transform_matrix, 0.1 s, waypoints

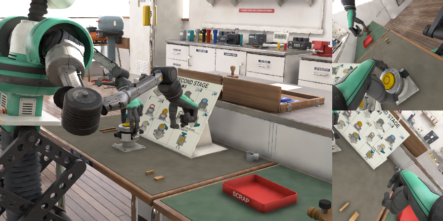R 398 -345 157, -1 -1 -100, 97 26 -2, 5, tips 17 32 106, 18 62 108, 7 43 74, -10 40 66, -21 39 59. L 401 -2 90, 2 1 -100, 9 100 1, 75, tips 16 -1 124, 24 -91 125, 7 -92 125, -10 -42 57, -22 -41 52. Base. Camera -433 -1445 545, 56 80 -23, 82 -57 1
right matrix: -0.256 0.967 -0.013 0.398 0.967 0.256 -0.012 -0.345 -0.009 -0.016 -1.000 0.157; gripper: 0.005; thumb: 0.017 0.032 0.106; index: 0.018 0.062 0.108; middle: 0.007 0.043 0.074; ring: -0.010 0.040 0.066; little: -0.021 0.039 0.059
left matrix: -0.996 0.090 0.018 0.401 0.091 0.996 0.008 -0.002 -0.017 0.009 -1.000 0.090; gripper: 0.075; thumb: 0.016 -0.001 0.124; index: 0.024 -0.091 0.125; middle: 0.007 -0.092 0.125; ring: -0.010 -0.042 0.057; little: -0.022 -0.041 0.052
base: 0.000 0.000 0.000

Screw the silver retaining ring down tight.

right matrix: -0.256 0.967 -0.014 0.398 0.967 0.256 -0.012 -0.346 -0.008 -0.017 -1.000 0.157; thumb: 0.018 0.032 0.106; index: 0.018 0.061 0.108
left matrix: -0.905 0.425 0.013 0.403 0.425 0.905 0.007 -0.002 -0.009 0.011 -1.000 0.090; gripper: 0.062; thumb: 0.016 -0.024 0.124; index: 0.023 -0.081 0.126; middle: 0.007 -0.082 0.125; ring: -0.010 -0.041 0.057; little: -0.021 -0.041 0.052
